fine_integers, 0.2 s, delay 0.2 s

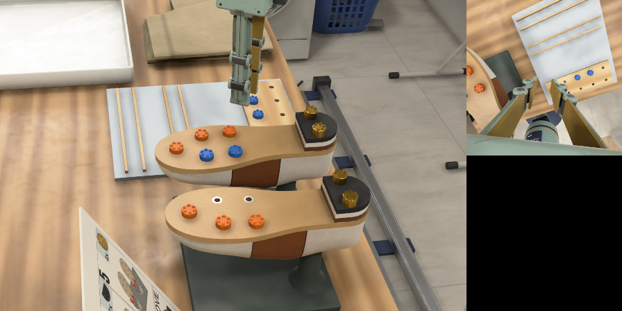R 561 -265 1024, 1 3 -100, -50 -87 -3, 33. Base. Camera 818 810 1737, -17 -77 -62, -98 18 5
56074,-26472,102387,-30060,8066,-41,3320,0,0,0

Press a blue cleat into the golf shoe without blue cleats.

51675,-34872,96651,-30317,8145,-26,3320,2,7,3
